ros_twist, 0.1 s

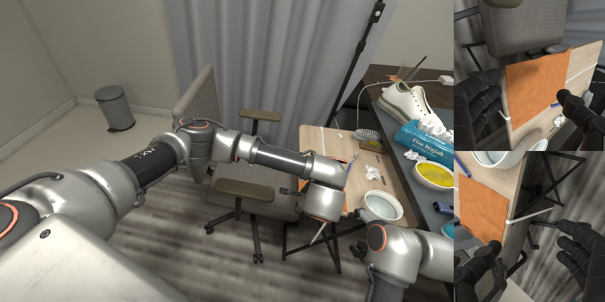R 535 -169 715, 50 24 -83, -65 -53 -55, 71, tips 0 -45 145, 23 43 146, 0 43 146, -23 43 146. L 598 -14 717, 64 9 -76, 76 10 65, 70, tips 0 45 145, 23 -43 147, 0 -43 147, -23 -43 146. Base. Head 28 45. Camera 122 38 1313, 63 33 -71, 47 -88 0

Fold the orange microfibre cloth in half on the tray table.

right_twist: {linear: {x: 0.201, y: 0.059, z: -0.001}, angular: {x: 0.37, y: -0.10, z: -0.35}}
right_gripper: {position: 0.072}
right_thumb: {thumb_x: 0.000, thumb_y: 0.000, thumb_z: 0.000}
right_index: {index_x: 0.000, index_y: 0.000, index_z: 0.000}
right_middle: {middle_x: 0.000, middle_y: 0.000, middle_z: 0.000}
right_ring: {ring_x: 0.000, ring_y: 0.000, ring_z: 0.000}
left_twist: {linear: {x: 0.000, y: 0.000, z: 0.000}, angular: {x: 0.00, y: 0.00, z: 0.00}}
left_gripper: {position: 0.071}
left_thumb: {thumb_x: 0.000, thumb_y: 0.000, thumb_z: 0.000}
left_index: {index_x: 0.000, index_y: 0.000, index_z: 0.000}
left_middle: {middle_x: 0.000, middle_y: 0.000, middle_z: 0.000}
left_ring: {ring_x: 0.000, ring_y: 0.000, ring_z: 0.000}
cmd_vel: {linear: {x: 0.000, y: 0.000}, angular: {z: 0.00}}
head: {pan: 0.00, tilt: 0.00}
